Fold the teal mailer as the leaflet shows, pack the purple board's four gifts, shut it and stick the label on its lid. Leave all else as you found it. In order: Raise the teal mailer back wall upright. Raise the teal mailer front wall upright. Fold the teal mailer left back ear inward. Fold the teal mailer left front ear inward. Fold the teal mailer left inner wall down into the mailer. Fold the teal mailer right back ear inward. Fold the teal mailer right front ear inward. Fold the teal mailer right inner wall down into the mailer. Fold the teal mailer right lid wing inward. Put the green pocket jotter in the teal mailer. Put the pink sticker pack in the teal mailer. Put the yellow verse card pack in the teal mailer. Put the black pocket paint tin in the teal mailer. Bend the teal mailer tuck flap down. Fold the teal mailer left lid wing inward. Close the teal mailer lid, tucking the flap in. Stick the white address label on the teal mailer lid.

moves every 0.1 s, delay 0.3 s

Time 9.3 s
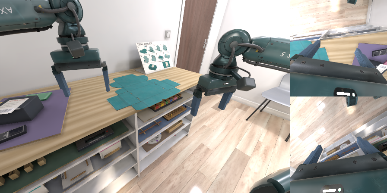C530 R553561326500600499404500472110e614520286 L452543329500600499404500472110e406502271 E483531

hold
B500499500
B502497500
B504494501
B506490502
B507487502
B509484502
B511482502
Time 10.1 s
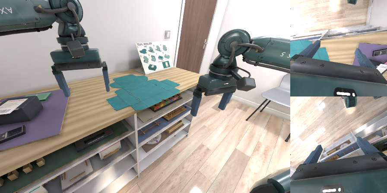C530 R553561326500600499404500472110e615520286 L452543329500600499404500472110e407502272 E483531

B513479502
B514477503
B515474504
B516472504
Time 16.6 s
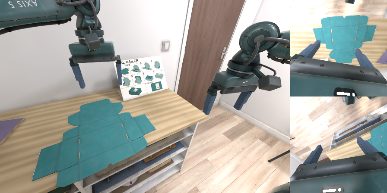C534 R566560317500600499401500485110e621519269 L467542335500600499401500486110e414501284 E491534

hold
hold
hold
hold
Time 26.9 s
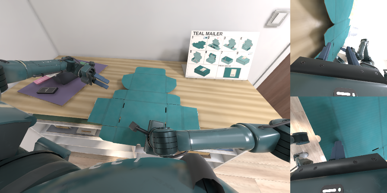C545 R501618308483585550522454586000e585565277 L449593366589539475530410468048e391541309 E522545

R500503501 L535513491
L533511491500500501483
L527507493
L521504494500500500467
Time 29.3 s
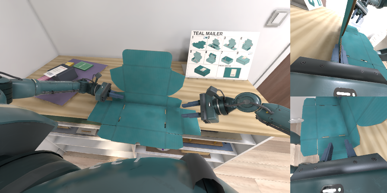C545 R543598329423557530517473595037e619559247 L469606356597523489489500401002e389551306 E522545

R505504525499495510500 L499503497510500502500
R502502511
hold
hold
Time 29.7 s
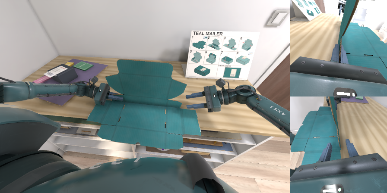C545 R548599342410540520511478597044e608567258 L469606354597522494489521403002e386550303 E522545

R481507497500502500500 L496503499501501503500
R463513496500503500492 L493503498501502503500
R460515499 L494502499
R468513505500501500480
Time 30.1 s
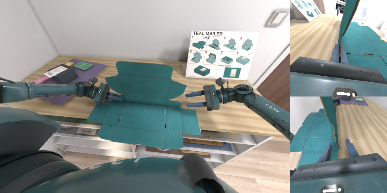C545 R546600343410539521512478597044e607568258 L468606353597523493487522403002e386550303 E522545

R477511505
R484507504500500500473
R492504502
hold
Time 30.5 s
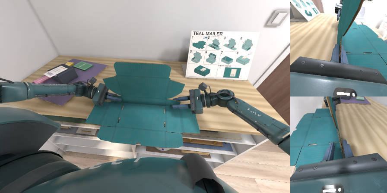C545 R531606343411539522514478596021e602572261 L467606353597523491486522403002e386550303 E522545

hold
hold
hold
R500502498502499499500 L500502500503501502500
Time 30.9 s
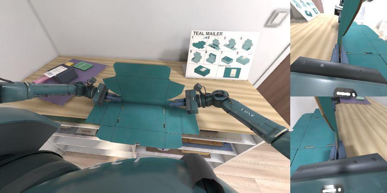C545 R529606344411539523515478596002e601573262 L467606353597523492486523404002e386550303 E522545

R499503495513495496500 L500503497514505502500
R498505491524489492500 L499504493526509503500
R498506490529483486500 L499505492532515506500
R498506490529478480500 L500506493534521511500e501491503
R498507492526474473500 L501505495533525519500
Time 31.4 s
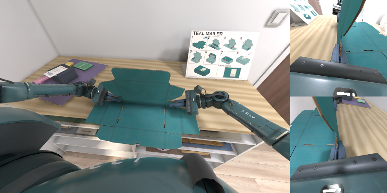C545 R529607343411539525507459591002e602575259 L467607351596525489479541411002e385550302 E522545

R498507494523472466500 L501505496532526525500
R497508494520472460500 L502505496532525531500
R497509494518475458500 L503504497530523534500
R498510495516480459500 L504503499528519533500
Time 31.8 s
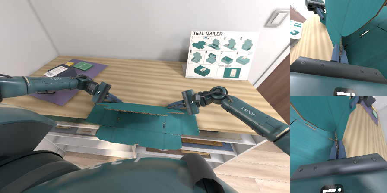C545 R528608340420557515465433566002e602571262 L466609348583550476445566448002e386548304 E522545

R499511495514485463500 L504503499525514529500
R501512496510490472500 L504502500519509521500e509491511
R503513497506495481500e487485511 L504501501513504512500
R504514498503498490500 L503502502508501504500
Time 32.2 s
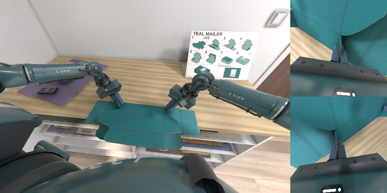C545 R526609339465592517411462526002e596550276 L467612346534593489406535501002e390542309 E522545

hold
L502502501503500499500
hold
hold
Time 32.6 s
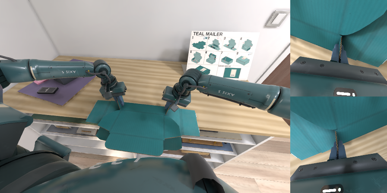C545 R525609338478595521406474520002e593545279 L467612346523597497403523508002e392539311 E522545

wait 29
R505514498499501501500 L502501501500499496500
R506513498497503507500 L501501501496497491500
R507512499492507521500 L500500501487492480500
R507510500487512533500 L499498502479486470500
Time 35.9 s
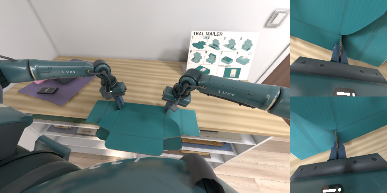C545 R525608338478595520406474521002e593545279 L467612346523597496403523508002e392539311 E522545

R505508501483518538500 L498496504474481466500
R504507502480521539500 L499496504471478467500
R502505503478524536500 L499496505470475471500
R500504504475525533500 L500496506468474475500
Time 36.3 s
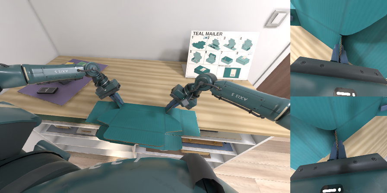C545 R527608339445582514427444539002e599554272 L467611347557580480418555484002e388542307 E522545

R499502506473525527500 L501496507467475482500
R499501506472523522500 L502495507467476487500
R499500507471523518500 L503496507468476491500
R499499508472523515500 L504497507470477494500
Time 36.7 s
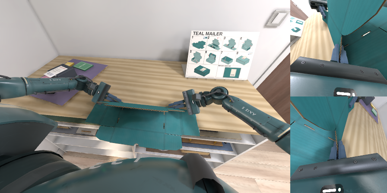C545 R529608341415549519483439578002e603570262 L466609350591539482461560431002e386548303 E522545

R499500505482516509500 L504498504480485496500
R498500502492507504500 L503499501491494498500
hold
R498501500500500502500
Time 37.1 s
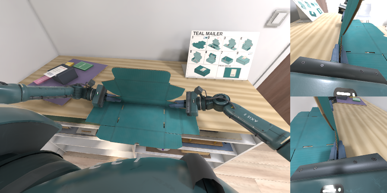C545 R529607344414539532525477594002e604574258 L466607353597524503497523403002e383549299 E522545

hold
hold
R498501500500500502522
hold
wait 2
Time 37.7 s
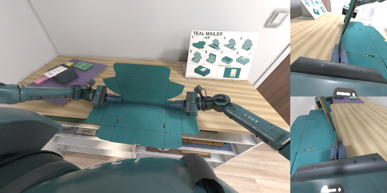C545 R529607344414539532526479594003e604574258 L466607353597524504499520402002e383549299 E522545

R501500500
R512495496
R526489491
R535485488e521487482
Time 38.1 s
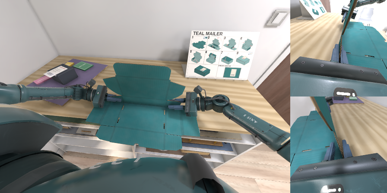C545 R529607344413537532526480594024e604574258 L467607353597523503498520402002e383549299 E522545

R536485485500500500506
R525491475501500498500
R511498461501501495509
R498503454503503490500
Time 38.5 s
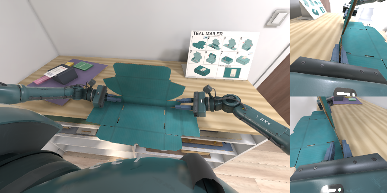C545 R538603341413537533527480594024e610571252 L467607353597523502498520402002e383549299 E522545

R491504454504504485504
R487503462504504485500
R485503471504503488500e510475493
R485503474503502489500e506475501
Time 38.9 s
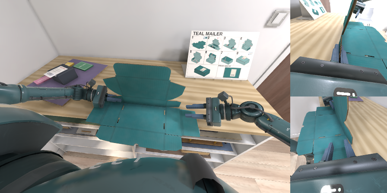C545 R544602323420547537527473592037e622563235 L467607353597523503498520402002e383549300 E522545

R484503476503502489504e503481504
R481503477503502490500e500497503
R481504480503502490500e496516501
R480505481503503489504e492527503
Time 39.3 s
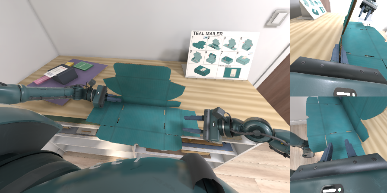C545 R537603309432559544525463589041e625552234 L467607353597523503498520402002e383549299 E522545

R474506479503503487500e485532514
R465507478503504484504e474536533
R459508482505506482500e458540550
R456508488507507481504e440540559
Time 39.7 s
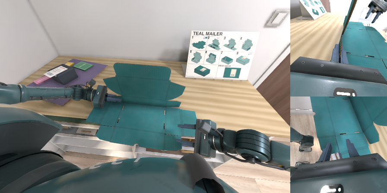C545 R529606300444567549522455587046e622563236 L467607353597523503498520402002e383549299 E522545

R455508497507506481500e426532560
R456509504506506482500e423514558
R472516504504504488500e449491543
R490524502e481475528
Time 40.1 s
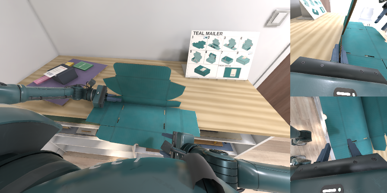C545 R510609293468575558515444581054e598579260 L467607353597523503498520402002e383549299 E522545

R501522505e499478515
R503515510499499500503e503487506
R503508515e504491502
R503502518500500500489
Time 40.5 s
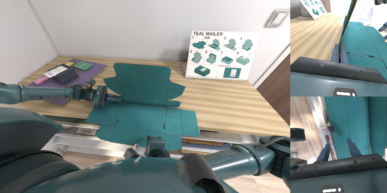C545 R501616295482576563510438578054e584574273 L467607353597523503498520402002e383549299 E522545

R502499514500500500500
R501498508500500500477
R500498503
R500499501499500500490
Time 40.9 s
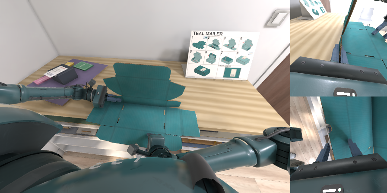C545 R502620301482576563510438578055e585570275 L467607353597523503498520402002e383549299 E522545

R500496500498500500490
R500493500498500500490
R500490502498500500490
R499488504498500500490
